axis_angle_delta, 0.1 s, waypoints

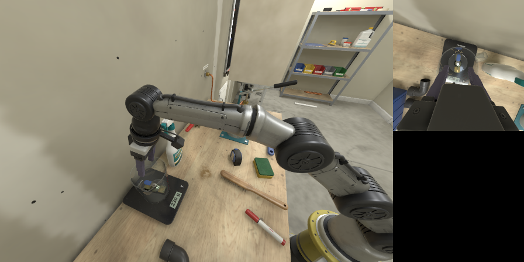R 366 534 198, 15 22 -97, 83 -56 0, 48. Camera 79 470 555, 71 -26 -65, -35 -94 0

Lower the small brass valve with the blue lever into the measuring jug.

position: -0.4 -1.5 1.8; rotation: -0.84 0.55 0.01 1.6
